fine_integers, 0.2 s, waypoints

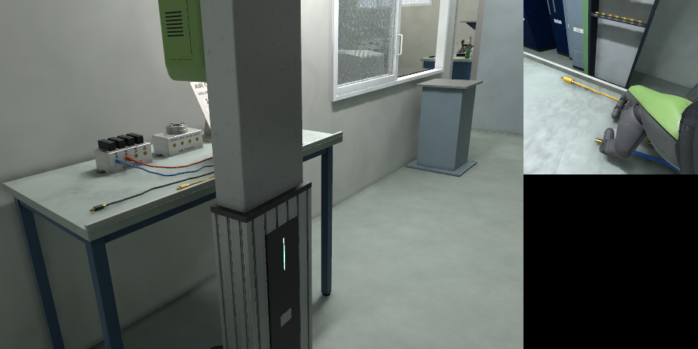R 341 -544 867, 2 -38 -92, -100 -3 -1, 13, tips 18 27 105, 17 67 108, 6 44 74, -10 40 66. Base. Camera -737 755 1343, 60 -73 -32, -78 -63 -4
34096,-54370,86676,20451,-19847,4176,1303,1832,2747,10484,1749,6710,10758,627,4391,7388,-984,4048,6564,0,0,0

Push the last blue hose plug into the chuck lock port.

33937,-54345,85560,20525,-19915,4089,874,1699,3019,10624,1749,6260,10758,626,4392,7399,-986,4047,6574,1,0,-4
